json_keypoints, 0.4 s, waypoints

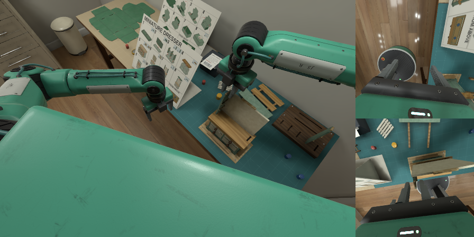R 519 -37 271, 1 -1 -100, -51 -86 0, 26. L 423 204 142, 0 0 -100, 77 -64 0, 90. Base. Camera 117 21 752, 44 15 -89, 32 -95 0
{"right": {"points": [517.8, -35.7, 391.0, 530.3, -16.6, 270.9, 506.8, -56.6, 271.0]}, "left": {"points": [422.9, 203.9, 261.9, 465.2, 168.6, 141.9, 380.5, 239.0, 142.0]}, "base": [0.0, 0.0, 0.000]}

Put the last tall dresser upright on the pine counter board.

{"right": {"points": [523.3, -90.5, 415.7, 540.7, -76.1, 295.6, 506.6, -107.4, 295.8]}, "left": {"points": [422.2, 203.8, 261.8, 464.8, 168.8, 141.9, 380.2, 239.3, 141.8]}, "base": [-0.1, -0.4, 0.000]}
